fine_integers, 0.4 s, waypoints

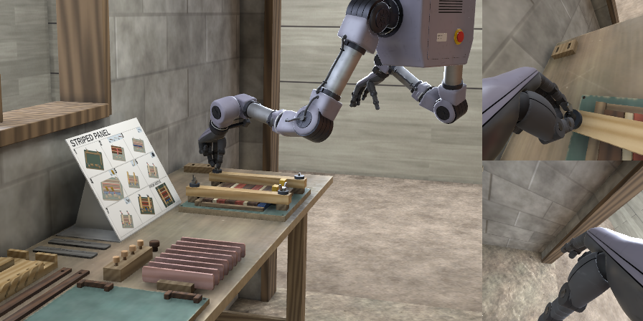R 480 -339 237, 0 0 -100, 100 0 0, 96, tips 15 -12 123, 26 105 124, 5 106 125, -16 106 122, -40 102 103. L 521 383 95, 0 0 -100, -95 30 0, 8, tips 18 -36 123, 22 -63 125, 5 -55 121, -11 -40 61, -27 -37 55. Base. Camera -1305 1921 597, 73 -66 -20, -67 -74 1
47982,-33939,23683,-22211,-22214,-5,9600,1502,-1209,12305,2592,10545,12443,500,10635,12531,-1610,10622,12173,-3973,10204,10317,52065,38253,9475,18593,-25275,-45,843,1786,-3558,12277,2192,-6335,12514,500,-5467,12143,-1140,-3991,6097,-2708,-3742,5533,0,0,0

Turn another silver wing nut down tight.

47967,-33942,23684,-22215,-22215,4,9600,1499,-1201,12307,2591,10539,12445,500,10631,12533,-1610,10615,12175,-3972,10200,10320,52211,38141,9525,15201,-27381,-16,1285,1344,-3267,12303,2193,-6063,12443,500,-6178,12421,-1143,-4093,5829,-2708,-3842,5333,1,3,6
